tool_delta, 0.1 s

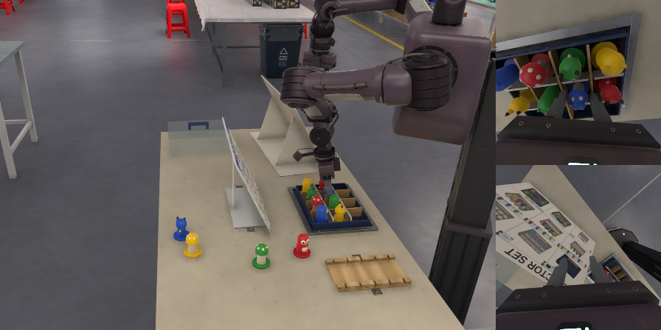R 269 528 1682, 0 100 0, 88 0 -47, 43. L 291 787 1358, 21 98 -3, 10 0 99, 45. Base. Camera 840, 1 46 89, 100 -3 0

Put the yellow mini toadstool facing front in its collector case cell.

R500500500 L499499498500500500500 B500500500
